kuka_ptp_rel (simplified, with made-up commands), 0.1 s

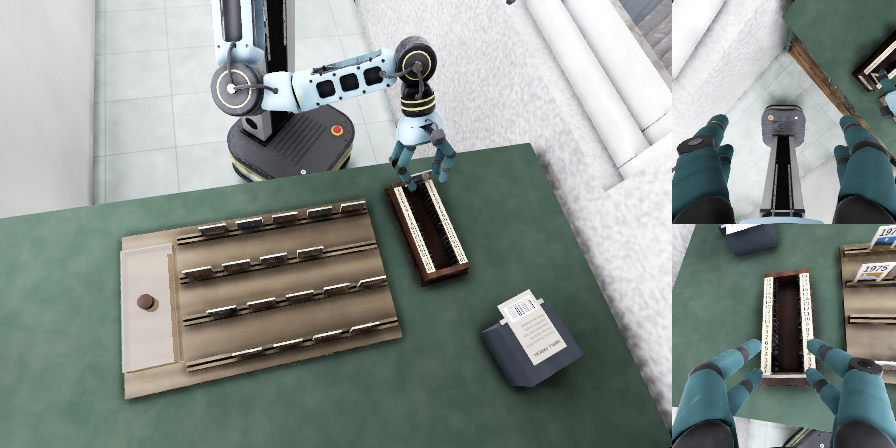R joints 27 43 -28 112 21 -95 163, 546 -316 108, 51 -28 -81, -64 -76 -14, 46, tips 19 -31 131, 19 31 131, -19 31 131, -19 -32 131. L joints 120 6 -99 64 -61 98 -32, 494 -4 336, 0 0 -100, 0 -100 0, 112, tips 19 66 131, 19 -66 131, -19 -66 131, -19 66 131. Torso joints 678. Base. Camera 556 -771 759, -14 38 -92, 84 54 10

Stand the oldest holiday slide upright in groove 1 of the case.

R: PTP_REL {A1 -0.91, A2 -0.50, A3 0.95, A4 0.21, A5 -0.61, A6 -0.01, A7 -0.62}
R: GRIP(46.4)
